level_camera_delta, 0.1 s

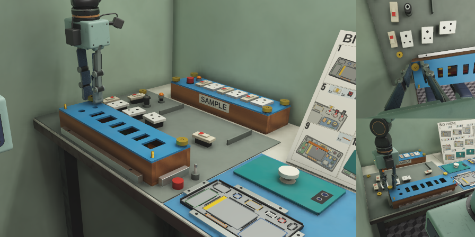R -209 319 925, 1 100 1, 76 0 -65, 30. Base. Camera 1200, 1 38 92, 100 -2 0

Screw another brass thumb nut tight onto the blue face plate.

R500500500500448500500 B500500500
